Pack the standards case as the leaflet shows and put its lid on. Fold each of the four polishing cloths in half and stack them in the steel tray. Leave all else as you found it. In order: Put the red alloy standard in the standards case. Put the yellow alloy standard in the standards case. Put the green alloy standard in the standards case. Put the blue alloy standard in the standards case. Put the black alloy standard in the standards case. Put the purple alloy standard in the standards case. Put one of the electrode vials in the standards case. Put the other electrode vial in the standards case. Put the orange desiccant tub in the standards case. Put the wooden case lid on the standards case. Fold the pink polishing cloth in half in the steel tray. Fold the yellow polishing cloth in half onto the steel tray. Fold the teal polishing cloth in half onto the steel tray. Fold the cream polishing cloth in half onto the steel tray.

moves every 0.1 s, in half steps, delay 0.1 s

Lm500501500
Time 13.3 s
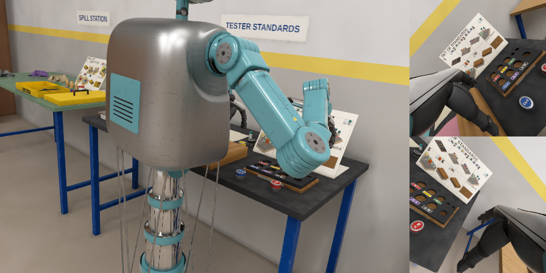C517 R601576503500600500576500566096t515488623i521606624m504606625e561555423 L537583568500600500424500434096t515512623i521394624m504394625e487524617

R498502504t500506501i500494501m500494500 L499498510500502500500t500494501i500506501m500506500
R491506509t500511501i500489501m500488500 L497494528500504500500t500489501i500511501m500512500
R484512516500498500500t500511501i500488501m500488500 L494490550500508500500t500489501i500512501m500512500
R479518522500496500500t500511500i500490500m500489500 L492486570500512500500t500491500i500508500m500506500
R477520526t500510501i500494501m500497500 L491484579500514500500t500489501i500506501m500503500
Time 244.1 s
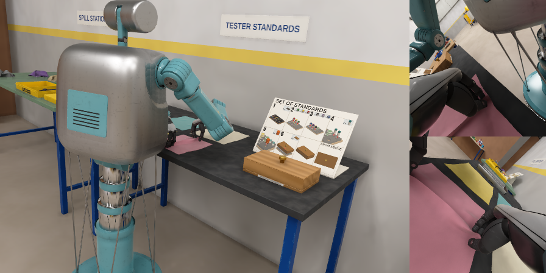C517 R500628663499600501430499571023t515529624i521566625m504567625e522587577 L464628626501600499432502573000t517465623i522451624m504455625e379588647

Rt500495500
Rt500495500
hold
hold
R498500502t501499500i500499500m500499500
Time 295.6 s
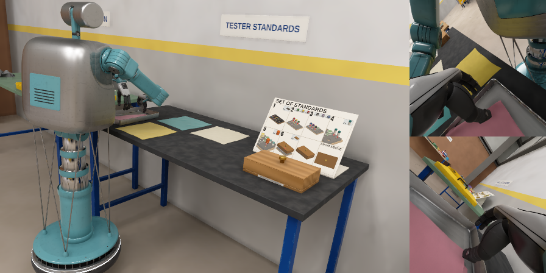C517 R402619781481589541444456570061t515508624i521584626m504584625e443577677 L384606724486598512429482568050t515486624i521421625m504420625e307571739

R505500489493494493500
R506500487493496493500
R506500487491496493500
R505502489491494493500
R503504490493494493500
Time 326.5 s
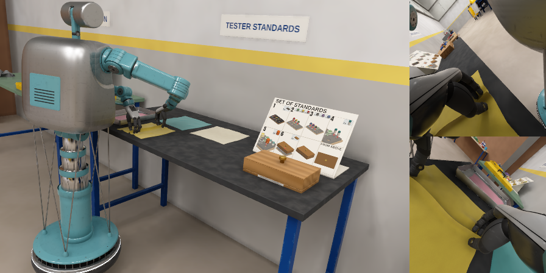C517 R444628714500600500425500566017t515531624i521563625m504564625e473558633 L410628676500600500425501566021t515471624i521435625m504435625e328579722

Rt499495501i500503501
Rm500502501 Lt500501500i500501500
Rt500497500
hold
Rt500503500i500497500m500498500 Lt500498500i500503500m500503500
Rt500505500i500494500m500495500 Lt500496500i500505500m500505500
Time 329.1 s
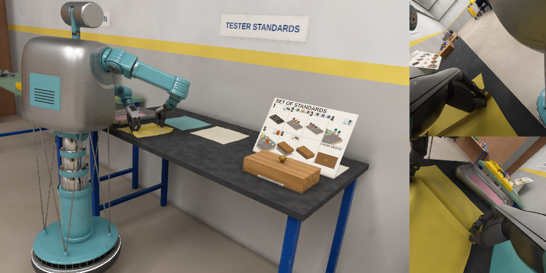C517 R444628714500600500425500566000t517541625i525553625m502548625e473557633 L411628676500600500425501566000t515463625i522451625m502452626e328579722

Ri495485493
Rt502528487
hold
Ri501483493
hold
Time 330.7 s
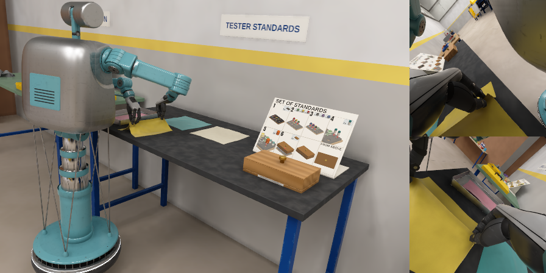C517 R444615714500600500425500566000t516541625i517554625m502547625e475552631 L411615676500600500425501566000t515463625i522451625m502452626e330574725

R502462500 L500462500e510462519
R500462500 L498462500
R500460502 L498462500e507472513
R500460500 L500462500e510462515
R500464502 L500462500e508462515
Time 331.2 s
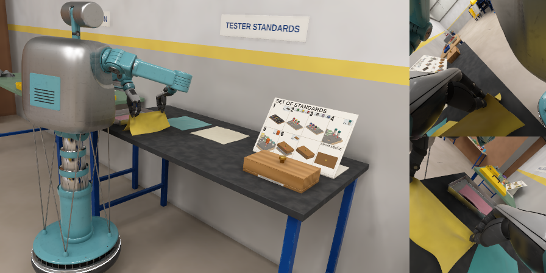C517 R444605714500600500425500566000t516541625i517554625m502547625e476549630 L410605676501600500425501566000t515463625i522451625m502452626e332565730

R499464506 L500464504e504462515
R497464512 L497466510e500458518
R494466517500498500500 L496466516500498500500e496462520
R492472519 L496470518e494470517
R494474519500498500500 L496474516e494474513
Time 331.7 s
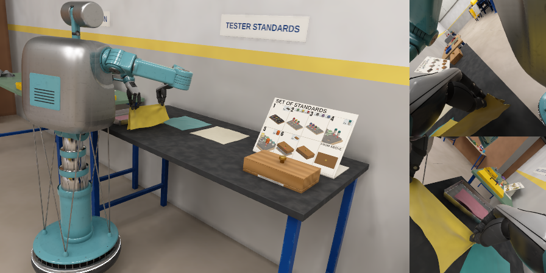C517 R443595716500600500425500566000t516541625i517554625m502547625e476547632 L410595678501600500425501566000t515463625i522451625m502452626e333554734

R496480516 L496480514500498500500e495474511
R497486512 L497486510e495476509
R497492508 L497492506e497482508
R500496504
hold
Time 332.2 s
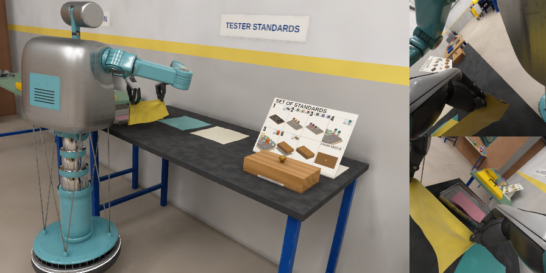C517 R442590719500600500424500565000t516541625i517554625m502547625e476547637 L409590681501600500424501565000t515463625i522451625m502452626e332548737

hold
hold
hold
hold
hold
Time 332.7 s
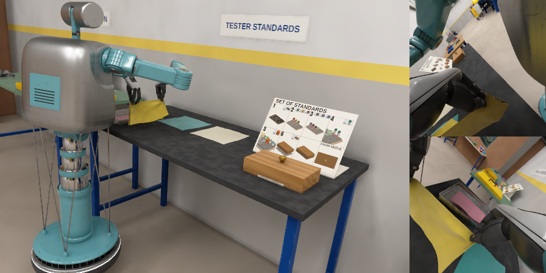C517 R442590720500600500424500565000t516541625i517554625m502547625e476547637 L409590682501600500424501565000t515463625i522451625m502452626e332548737

hold
hold
hold
hold
hold
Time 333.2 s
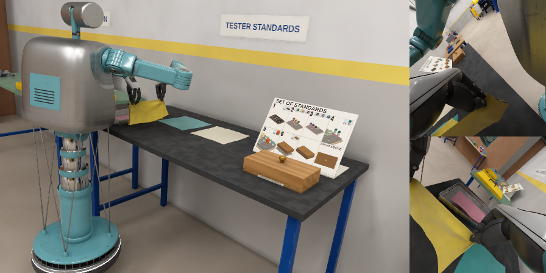C517 R442590720500600500424500565000t516541625i517554625m502547625e476547637 L409590682501600500424501565000t515463625i522451625m502452626e332548737

hold
hold
hold
hold
hold
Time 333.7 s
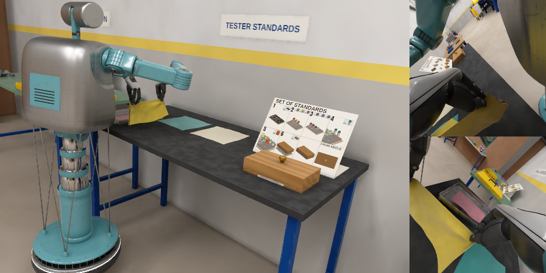C517 R442590720500600500424500565000t516541625i517554625m502547625e476547637 L409590681501600500424501565000t515463625i522451625m502452626e332548737

hold
hold
hold
hold
hold
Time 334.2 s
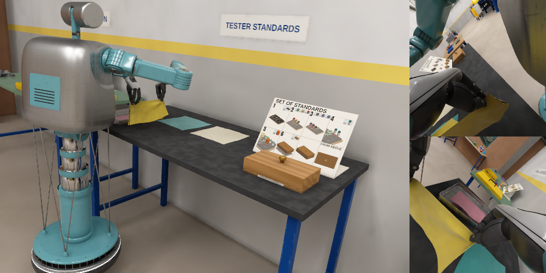C517 R442590720500600500424500565000t516541625i517554625m502547625e476547637 L409590681501600500424501565000t515463625i522451625m502452626e332548737

hold
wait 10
R499502510502498498500 L499500508498498500500
R498502520503496494500 L500502516498498498500
R494504532501496492500 L501504528496498496500
R496506538501496490500 L500506536496496496500
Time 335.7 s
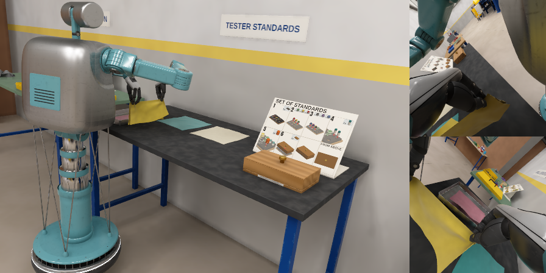C517 R441590722502600501423501564000t516541625i517555625m502547625e476548639 L409590683501600499424502565000t515463625i522451625m502452626e331548738

R495506542501496490500 L500508538496496496500
R495506542501496490500 L502506538496496496500
R495508544501496490500 L502506538494494495500
R493506543501496490500 L500506538494494495500
R491506541501496490500 L496506538496496496500
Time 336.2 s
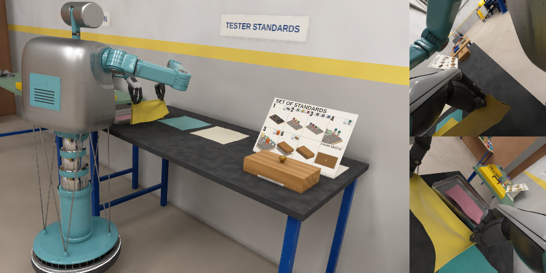C517 R440592733511599501421507561000t516541625i517555625m502547625e473550651 L410592693506600495421508561000t515463625i522451625m502452626e324552741

R489506539501496492500 L494506536496496496500
R484504538501496492500 L488504535496496496500
R482502538499496494500e483494544 L484504534497498494500
R480504538497498494500 L480504534495498493500
R478504538497498494500 L480504534494498495500
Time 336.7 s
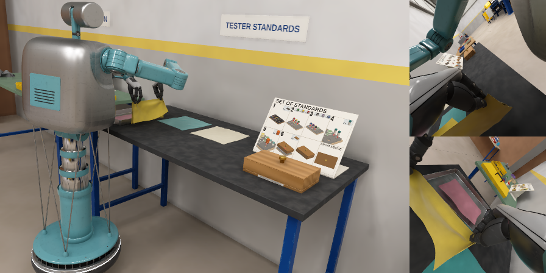C517 R437593743517598501420513558000t516541625i517555625m502547625e468551663 L408593703511599492420514559000t515463625i522451625m502452626e316555743

R478504536497498494500 L480502534494498495500
R478504536497498494500 L480504532496498496500
R478510532496498496500 L479510528498498496500
R477514528 L479514526498498498500
R475514523 L475516523
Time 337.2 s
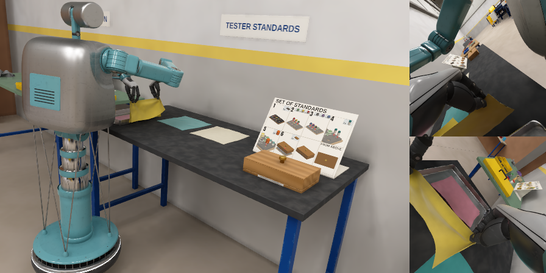C517 R431595753522597498420520556000t516541625i517555625m502547625e461550675 L402594712516598489420520556000t515463625i522451625m502452626e307559745

R473514523 L471514523e469502505
R469512523 L469512523e467500504
R469510523 L469510523e467502504
R473508521 L472508519e470502503
R476506519 L476506517
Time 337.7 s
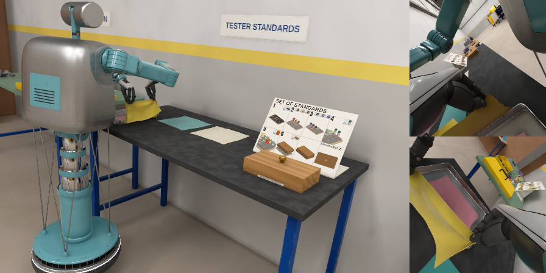C517 R423598759523597498420520556000t516541625i517555625m502547625e455552682 L395598718517598488420520556000t515463625i522451625m502452626e298560746

R482504514 L483504512
R489504509 L487504509
R493502505 L493502505
hold
hold
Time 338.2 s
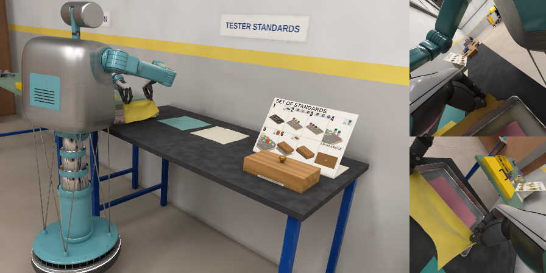C517 R419599762523597498420520556000t516541625i517555625m502547625e452552685 L390599721516598488420520556000t515463625i522451625m502452626e294560746

hold
hold
hold
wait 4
R496502504 L494504503
R491506509 L489508507
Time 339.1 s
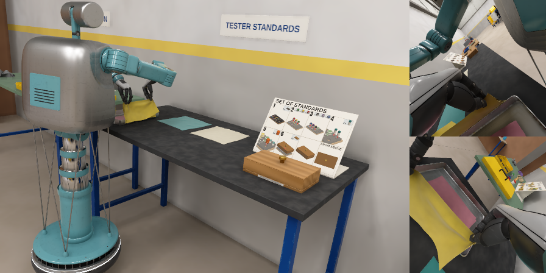C517 R419600762523597498420520556000t516541625i517555625m502547625e452552685 L390599721516598488420520556000t515463625i522451625m502452626e294560746

R484512512 L483512512
R480516516 L480516514
R478518518 L478518516
R476518517 L478518516
R478518516 L476516515
